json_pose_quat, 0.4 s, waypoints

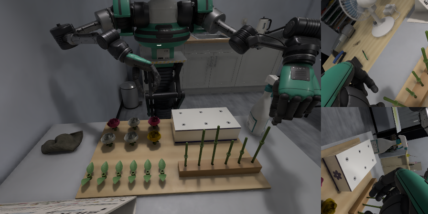R 450 -105 1022, 52 11 -85, -20 98 1, 26, tips 15 27 124, 21 67 125, 4 68 125, -13 68 121, -28 70 109. L 670 231 1025, -3 3 -100, -88 46 4, 10, tips 15 -29 125, 15 -64 125, 6 -44 74, -10 -40 66, -22 -39 60. Base. Camera 961 -97 1272, -84 6 -54, 9 100 -3
{"right": {"position": [0.450, -0.105, 1.022], "rotation": [0.273, -0.094, 0.957, 0.032], "gripper": 0.026, "thumb": [0.015, 0.027, 0.124], "index": [0.021, 0.067, 0.125], "middle": [0.004, 0.068, 0.125], "ring": [-0.013, 0.068, 0.121], "little": [-0.028, 0.070, 0.109]}, "left": {"position": [0.670, 0.231, 1.025], "rotation": [0.006, 0.517, -0.856, -0.019], "gripper": 0.010, "thumb": [0.015, -0.029, 0.125], "index": [0.015, -0.064, 0.125], "middle": [0.006, -0.044, 0.074], "ring": [-0.010, -0.040, 0.066], "little": [-0.022, -0.039, 0.060]}, "base": [0.000, 0.000, 0.000]}

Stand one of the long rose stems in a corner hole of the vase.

{"right": {"thumb": [0.015, 0.026, 0.124], "index": [0.021, 0.068, 0.126], "little": [-0.027, 0.071, 0.109]}, "left": {"position": [0.673, 0.231, 0.983], "rotation": [0.007, 0.517, -0.856, -0.023], "gripper": 0.003, "thumb": [0.015, -0.036, 0.125], "index": [0.015, -0.060, 0.126], "ring": [-0.010, -0.039, 0.066], "little": [-0.021, -0.039, 0.060]}}
